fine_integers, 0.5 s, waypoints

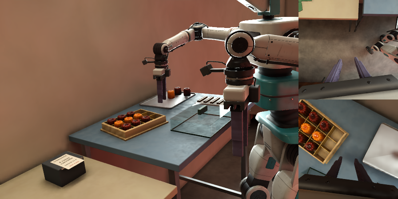R 495 -291 87, 6 0 -100, -39 -92 -2, 50. L 363 490 169, 0 0 -100, -51 -86 0, 50. Base. Camera 598 1148 508, -2 -96 -28, -99 5 -10
49547,-29098,8737,-30712,6161,-956,4972,36296,49036,16865,-30260,8373,16,4999,0,0,0

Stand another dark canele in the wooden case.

39603,-45571,8664,-29539,10526,-380,4972,36270,49058,16888,-30242,8367,9,4999,0,-3,-3
